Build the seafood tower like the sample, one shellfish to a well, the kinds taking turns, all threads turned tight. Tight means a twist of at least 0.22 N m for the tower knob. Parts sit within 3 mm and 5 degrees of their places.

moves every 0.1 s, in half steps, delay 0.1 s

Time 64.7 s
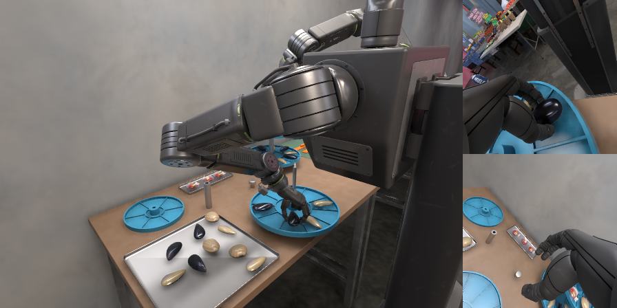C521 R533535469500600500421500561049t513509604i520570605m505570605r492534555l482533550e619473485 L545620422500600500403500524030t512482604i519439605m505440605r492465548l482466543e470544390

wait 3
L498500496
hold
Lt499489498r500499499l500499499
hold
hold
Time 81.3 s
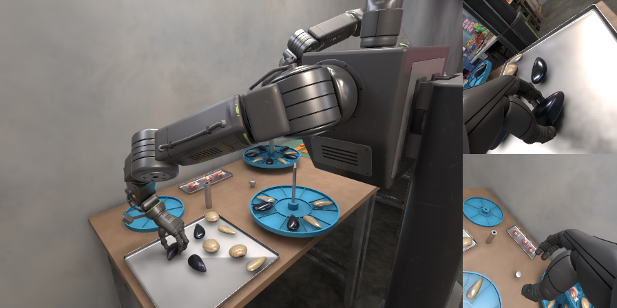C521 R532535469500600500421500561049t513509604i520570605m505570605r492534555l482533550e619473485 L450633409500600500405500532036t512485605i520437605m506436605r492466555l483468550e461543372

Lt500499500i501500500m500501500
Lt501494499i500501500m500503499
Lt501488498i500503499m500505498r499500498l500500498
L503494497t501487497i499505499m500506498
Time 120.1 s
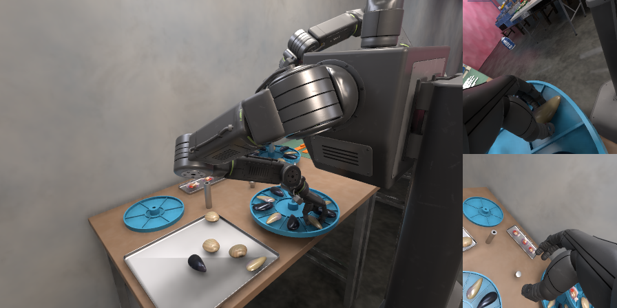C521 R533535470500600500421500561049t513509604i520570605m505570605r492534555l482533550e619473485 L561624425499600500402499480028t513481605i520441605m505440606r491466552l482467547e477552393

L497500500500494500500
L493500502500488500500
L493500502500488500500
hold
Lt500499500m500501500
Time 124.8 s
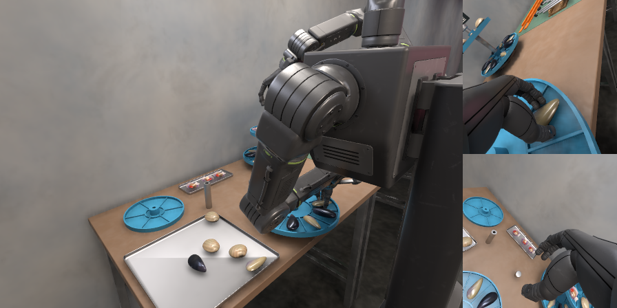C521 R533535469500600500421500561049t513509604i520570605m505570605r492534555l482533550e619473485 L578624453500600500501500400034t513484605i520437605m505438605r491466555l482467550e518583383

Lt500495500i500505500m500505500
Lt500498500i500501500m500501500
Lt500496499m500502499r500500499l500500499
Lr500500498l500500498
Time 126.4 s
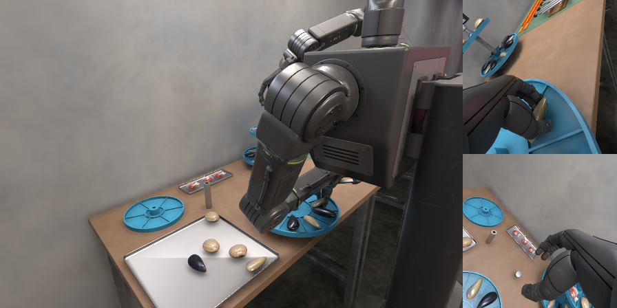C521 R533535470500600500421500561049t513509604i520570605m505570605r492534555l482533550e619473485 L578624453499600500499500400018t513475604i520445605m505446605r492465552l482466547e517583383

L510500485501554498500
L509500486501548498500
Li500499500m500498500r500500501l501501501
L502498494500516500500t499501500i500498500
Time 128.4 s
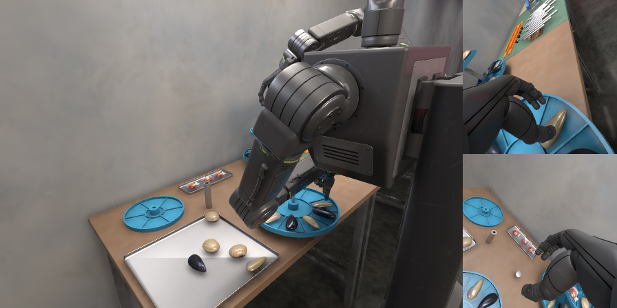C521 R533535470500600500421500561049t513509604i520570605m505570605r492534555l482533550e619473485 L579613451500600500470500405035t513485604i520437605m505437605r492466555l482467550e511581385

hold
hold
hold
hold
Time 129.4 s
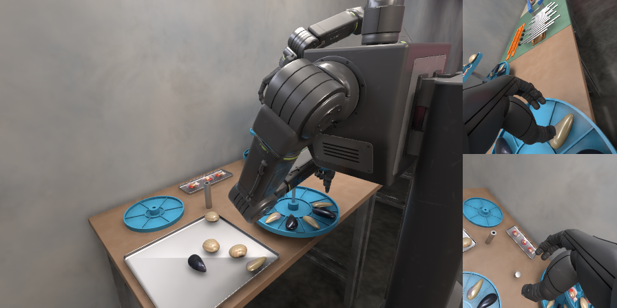C521 R533533470500600500421500561049t513509604i520570605m505570605r492534555l482533550e619471485 L579606451500600500470500405035t513485604i520437605m505437605r492466555l482467550e511578387

R499434494e501442498 L501434496e500442503
R500444497e499444502 L500444497e500444500
R500464497e497458503 Le500456497
L498482499
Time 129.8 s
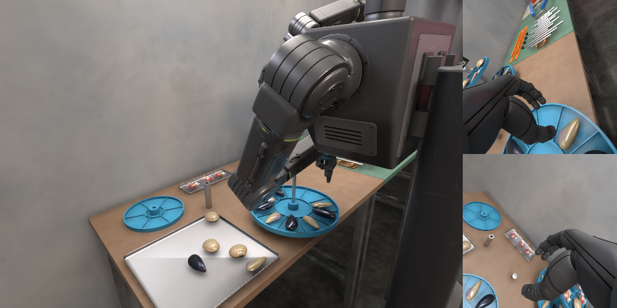C521 R533523469500600500421500561049t513509604i520570605m505570605r492534555l482533550e619462484 L579596451500600500470500405035t513485604i520437605m505437605r492466555l482467550e511569388

L500494497
hold
hold
hold
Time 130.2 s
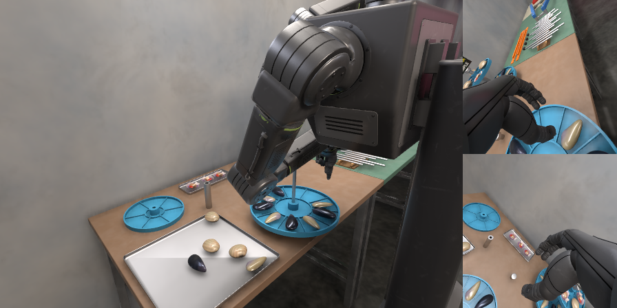C521 R533521470500600500421500561049t513509604i520570605m505570605r492534555l482533550e619459485 L579594451500600500470500405035t513485604i520437605m505437605r492466555l482467550e511566387

B504495500
L500498497 B511484500
B521470500
B528459500
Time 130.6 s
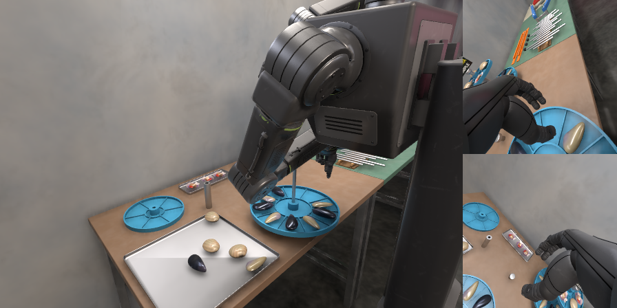C521 R533521472500600501421500561049t513509604i520570605m505570605r492534555l482533550e620459488 L580593454500600501470501405035t513485604i520437605m505437605r492466555l482467550e512566390

Lt500499500 B532453500
B532453500
B529458500
B522468500
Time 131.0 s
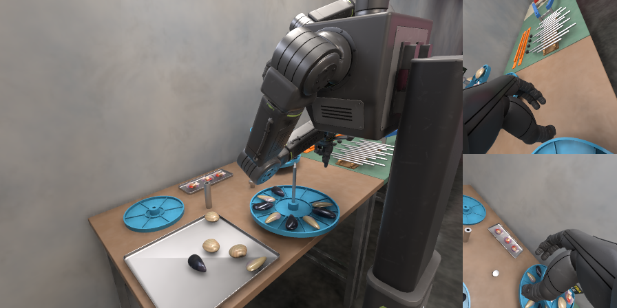C521 R539522498500600499421500561049t513509604i520570605m505570605r492534555l482533550e624459509 L586594479500600500470499405034t513484604i520437605m505437605r492466555l482467550e516566411

B513481500
hold
hold
hold
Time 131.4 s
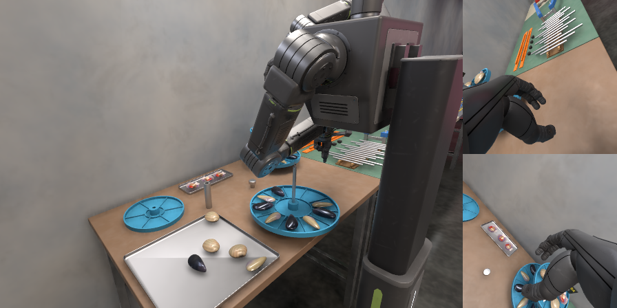C521 R541521505500600500421500561049t513509604i520570605m505570605r492534555l482533550e626458519 L587594486500600500470500405034t513484604i520437605m505437605r492466555l482467550e519566422

hold
hold
hold
hold
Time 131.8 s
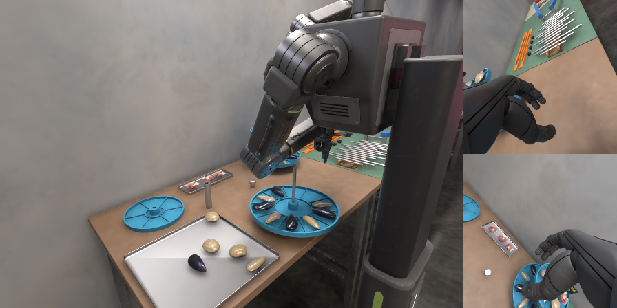C521 R541521504500600500421500561049t513509604i520570605m505570605r492534555l482533550e627459519 L587594486500600500470500405034t513484604i520437605m505437605r492466555l482467550e519566422

hold
hold
hold
hold
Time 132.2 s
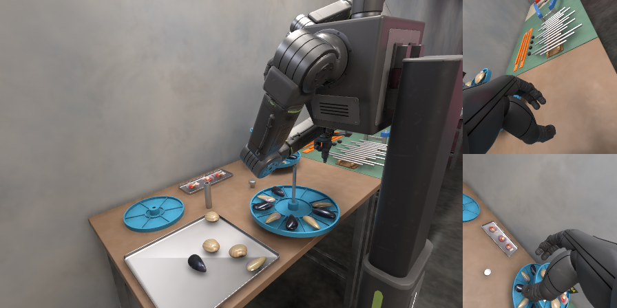C521 R541521504500600500421500561049t513509604i520570605m505570605r492534555l482533550e627459519 L587594486500600500470500405034t513484604i520437605m505437605r492466555l482467550e519566422

hold
L481502492500502500500t500506500i500495500m500494500
L457506480500506500500
L423514465500510500500
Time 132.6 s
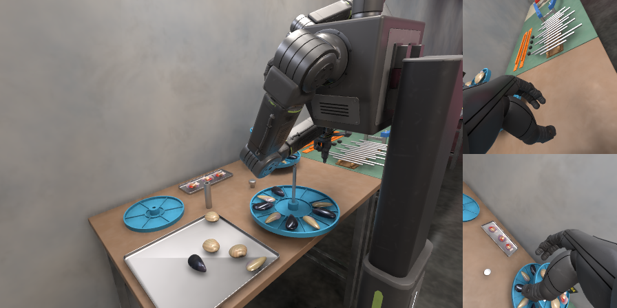C521 R541521505500600500421500561049t513509604i520570605m505570605r492534555l482533550e627459519 L586594486500600500469500405039t513486604i520435605m505434605r492466555l482467550e519566422

L397518455500514500500i500498500
L378524447500516500500
L366526442500516500500e376466414
L362528439500518500500
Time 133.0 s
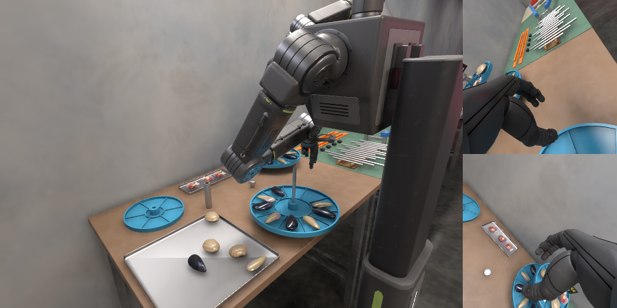C521 R540521504500600500421500561049t513509604i520570605m505570605r492534555l482533550e627459519 L571597479500600500462500407046t513490604i520432605m505431605r492466555l482467550e506565413

L360528435500518500500
L363528427500518500500
L368528421500518500500
L373526412500518500500
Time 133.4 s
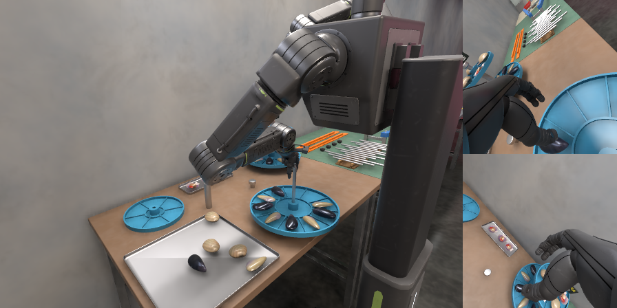C521 R541521504500600500421500561049t513509604i520570605m505570605r492534555l482533550e627459519 L550602469500600501454500411046t513490604i520432605m505431605r492466555l482467550e487558398

L379528404500518500500
L385528398499518502500
L388528393497518500500
L390528392498518499500e458402406
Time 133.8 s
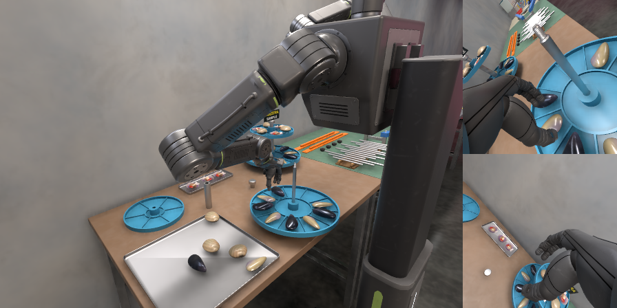C521 R540521504500600500421500561049t513509604i520570605m505570605r492534555l482533550e627459519 L531606454500600501445500417046t513490604i520432605m505431605r492466555l482467550e475546379

L391528393498518499500e466402415
L391528393500516500500e474404427
L391528393500516500500e483412435
L390528392499516502500
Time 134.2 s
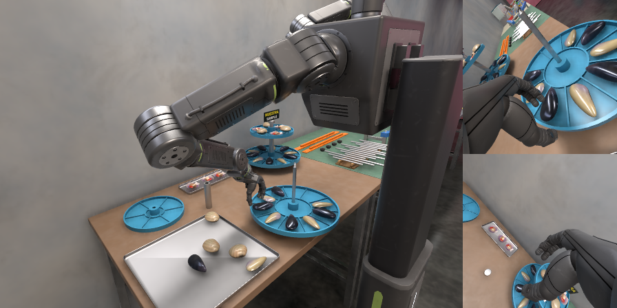C521 R540521504500600500421500561049t513509604i520570605m505570605r492534555l482533550e627459519 L514611437500600500437500422046t513490604i520432605m505431605r492466555l482467550e469531365

L390528392499518502500
L390528392499518502500
L392528391500518500500
L394528393501518498500
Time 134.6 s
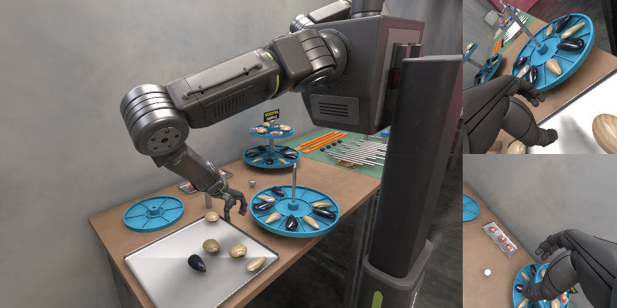C521 R540521504500600500421500561049t513509604i520570605m505570605r492534555l482533550e627459519 L496615421500600499430499428046t513490604i520432605m505431605r492466555l482467550e469520355

L394526393501520498500
L397526398502518501500
L405524407502518501500
L421520420502514501500
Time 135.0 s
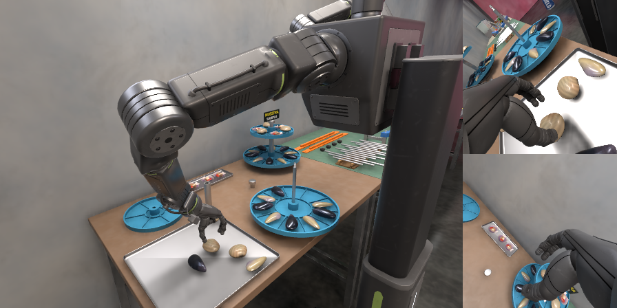C521 R540521504500600500421500561049t513509604i520570605m505570605r492534555l482533550e627459519 L480620404500600500424500436046t513490604i520432605m505431605r492466555l482467550e472518348

L438514437500510500500
L462508458
L481504479499504502500
hold
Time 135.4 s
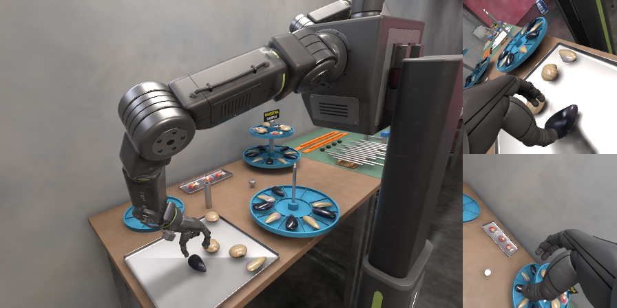C521 R540521504500600500421500561049t513509604i520570605m505570605r492534555l482533550e627459519 L470622394501600500420501440046t513490604i520432605m505431605r492466555l482467550e473519347

hold
hold
hold
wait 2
L504498501
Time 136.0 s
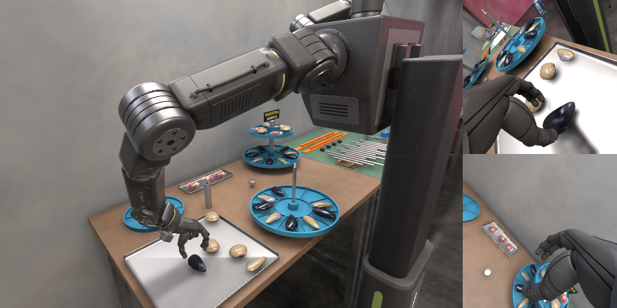C521 R540521504500600500421500561049t513509604i520570605m505570605r492534555l482533550e627459519 L470623394500600500420500440046t513490604i520432605m505431605r492466555l482467550e473519347

hold
hold
hold
L504516501
L504532501
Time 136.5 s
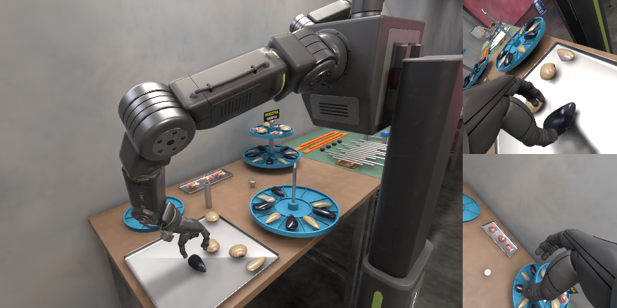C521 R540521504500600500421500561049t513509604i520570605m505570605r492534555l482533550e627459519 L470623394500600500420500440046t513490604i520432605m505431605r492466555l482467550e473519347

L504546501e494532529
L504548498e494532529
L503542500
L503532500t500496500i500503500m500503500
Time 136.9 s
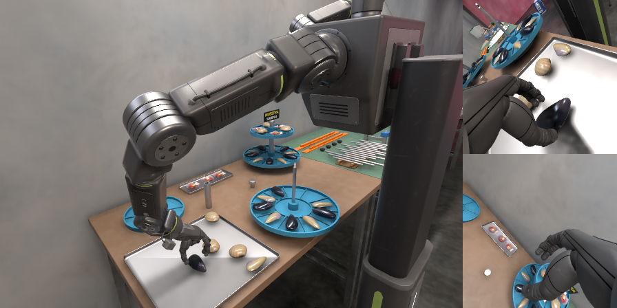C521 R540521504500600500421500561049t513509604i520570605m505570605r492534555l482533550e627459519 L470629394500600500420500441046t513490604i520432605m505431605r492466555l482467550e473523350

L503520500t500494500i500505500m500505500
Li500505500m500505500
L503506500t500496500i500505500m500505500
Lt500501500i500505500m500505500
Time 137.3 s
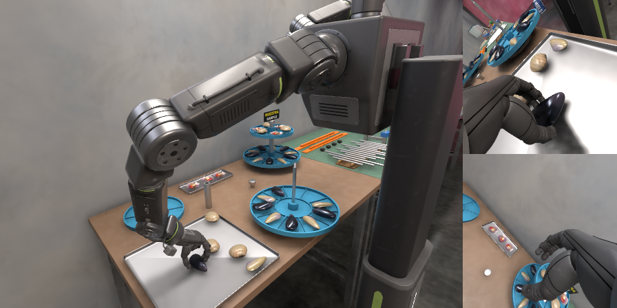C521 R540521504500600500421500561049t513509604i520570605m505570605r492534555l482533550e627459519 L470633394500600500420500440037t513485604i520437605m505436605r492466555l482467550e472526352

Li500505500m500499500
L501498498i500505500m500498500
L501498498i500506500m500498500
Lt500496500i500502500m500504500
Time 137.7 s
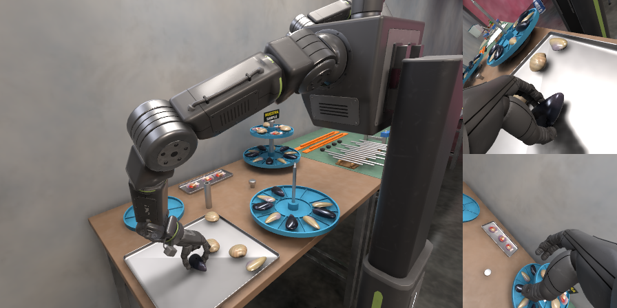C521 R540521504500600500421500561049t513509604i520570605m505570605r492534555l482533550e627459519 L470633394500600500420500440036t513487604i520442606m505436605r492466555l482467550e472526353

L503494500t500492499i500501499m500506499r500500498l501500498
L503486500m500504499
L505470504500502500500t501492499i499504499m500504499r500500498
L508454509500506500500i499505499r500500498l500500498
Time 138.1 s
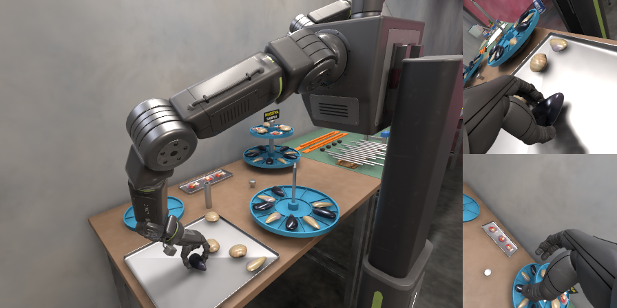C521 R540521504500600500421500561049t513509604i520570605m505570605r492534555l482533550e627459519 L470632394500600500420500441033t513485604i520441605m505439605r492466553l482467548e472526352

L518438528500516500500t501492499m500505499r500500498
L532426552500526500500t501491499r500500498l500500498
L548426580500534500500r500500498l500499498
L561432602500540500500t500490499i500505499r500500498
